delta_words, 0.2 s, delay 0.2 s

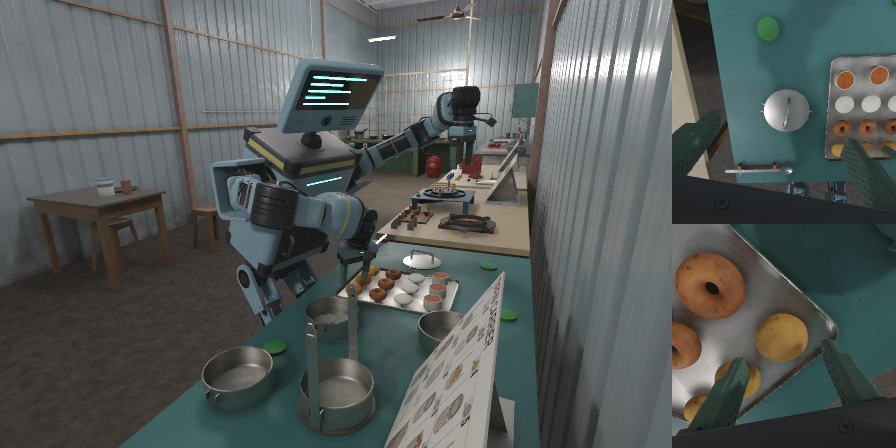R 41 479 1041, -11 98 18, -87 0 -49, 66. L 412 163 1232, 0 100 0, -65 0 -76, 110. Base. Camera 534, -1 28 96, 100 3 0

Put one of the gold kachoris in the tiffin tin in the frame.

R right 1 down 31 tipaway 0 B500500500
